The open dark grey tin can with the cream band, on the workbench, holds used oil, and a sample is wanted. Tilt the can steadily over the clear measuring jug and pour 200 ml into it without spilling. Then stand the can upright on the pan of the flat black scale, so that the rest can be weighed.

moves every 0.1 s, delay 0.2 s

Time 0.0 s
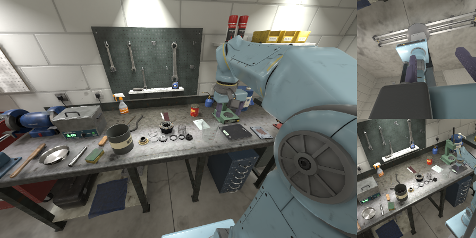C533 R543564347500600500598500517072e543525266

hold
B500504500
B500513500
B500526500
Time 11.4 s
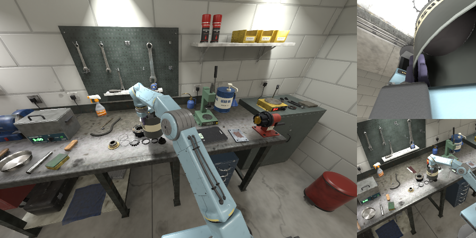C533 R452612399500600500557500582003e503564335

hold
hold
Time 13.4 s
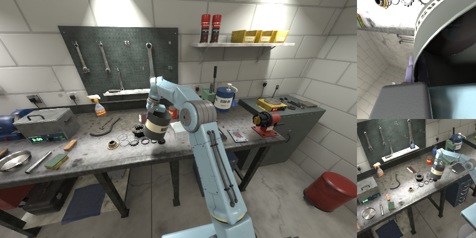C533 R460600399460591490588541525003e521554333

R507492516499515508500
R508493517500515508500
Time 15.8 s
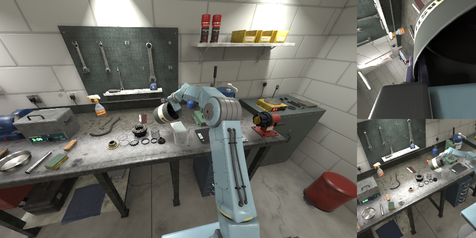C533 R481594437433557547548582468003e539553335

hold
R500498499500500501500
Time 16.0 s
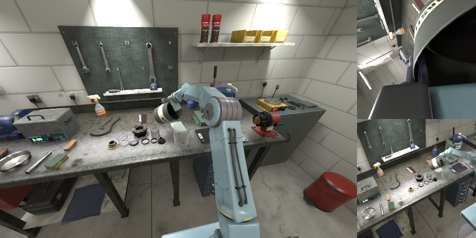C533 R481594437433557547548582468003e539553335

hold
hold
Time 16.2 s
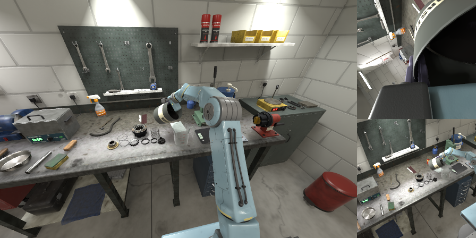C533 R481594437433557547548582468003e539553335

hold
hold
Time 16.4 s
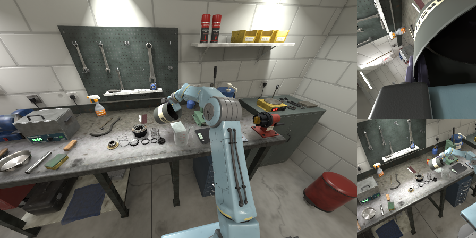C533 R481594437432557546547582468003e539553335

hold
hold
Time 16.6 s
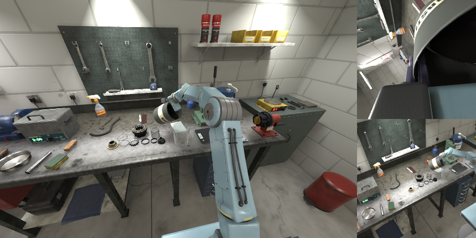C533 R481594437432557546547582468003e539553336

hold
hold
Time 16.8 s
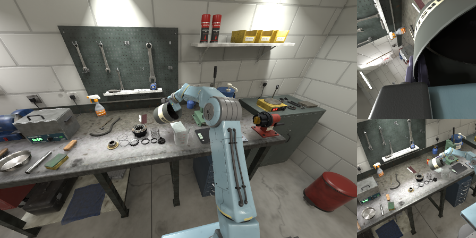C533 R481594437432557546547582468003e539553336

hold
hold
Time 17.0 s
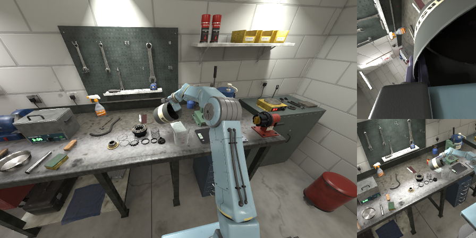C533 R481594437432557546547582468003e539553336

R501497499501500501500
R502497499501500502500
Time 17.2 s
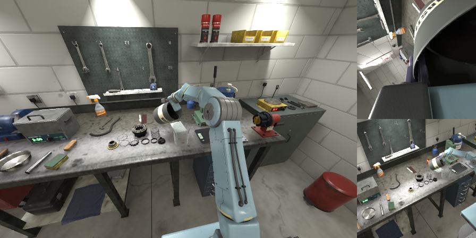C533 R481594437432557546547582468003e539553336

R503497498501500502500
R503497498502500502500
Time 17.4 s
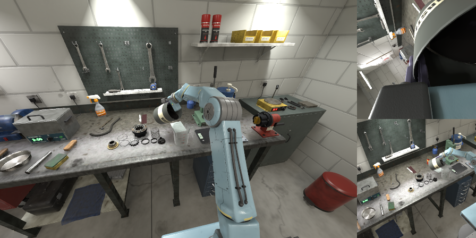C533 R481594437432556547547583468003e540553335

R503497498502500502500
R503497498501500502500
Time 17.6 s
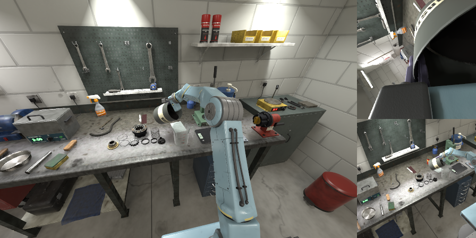C533 R481594436431555547546583469003e541552335

R502498497502500502500
R502497497502500502500
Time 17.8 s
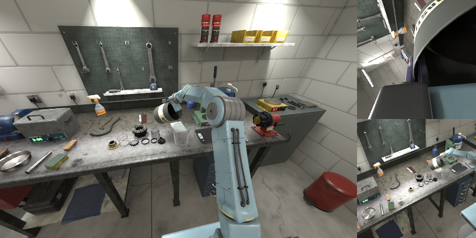C533 R482594436430554547544584470003e542552335

R503497498501500502500
R502498498502500502500
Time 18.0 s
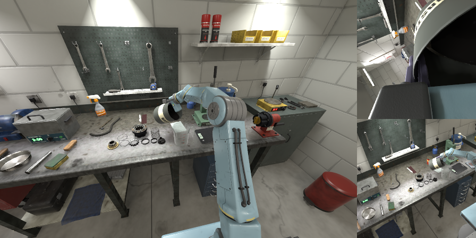C533 R482594436430552548543585471003e543552335

R503498498502500503500
R503498498502500502500
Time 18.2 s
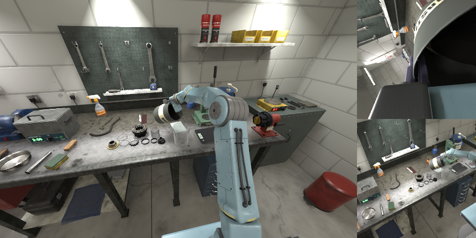C533 R483594435429551548542586471003e544552334

R502498498502500502500
R501498498502500502500
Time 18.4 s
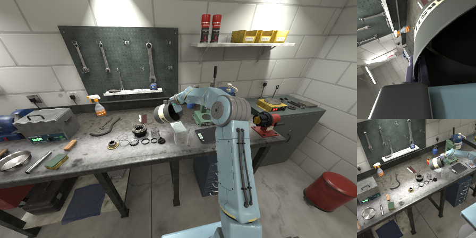C533 R483594435428549549540587472003e546551334

R503498499501500502500
R502498498501500503500
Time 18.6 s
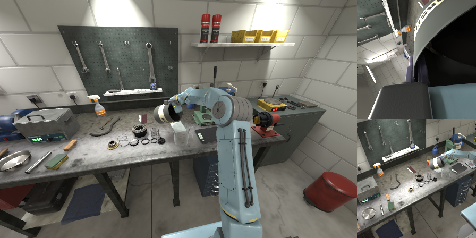C533 R483594435427547550539588473003e547551334

R502497498502500503500
R503497498502500502500
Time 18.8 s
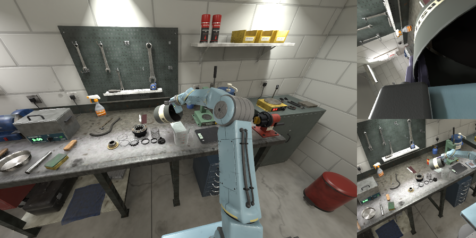C533 R484594435427546550538589474003e548551334

R502497498502500502500
R502497498502500502500
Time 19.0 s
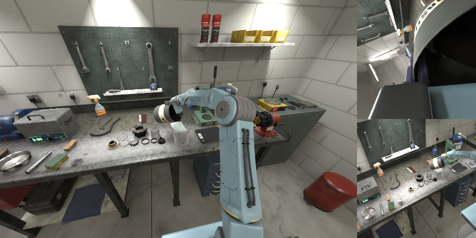C533 R484594434426545551537590475003e550551334

R502497498502500502500
R502497498502500503500
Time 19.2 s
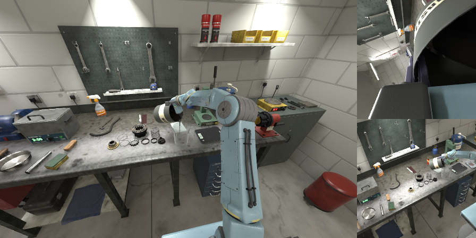C533 R485594434426543551536590476003e551551334

R503497498
R503497498501500502500
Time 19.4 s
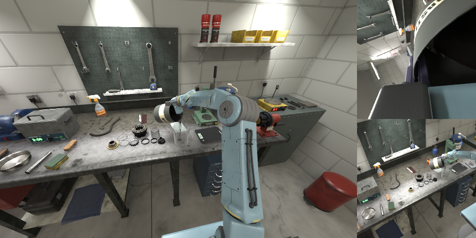C533 R485594434425541552534591477003e553552334

R502497498502500502500
R502497499502500503500
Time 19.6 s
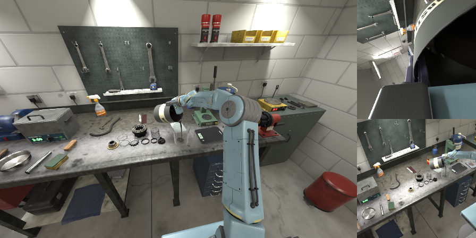C533 R485594434425540552533591477003e553551334

R502497499502500503500
R502497498502499502500
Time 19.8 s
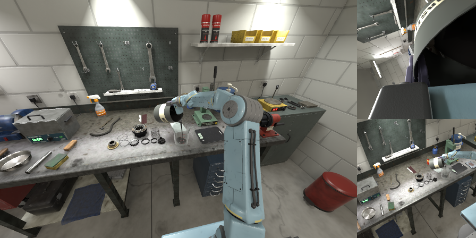C533 R486594433424539552532592478003e555552334

hold
R501498499501500501500
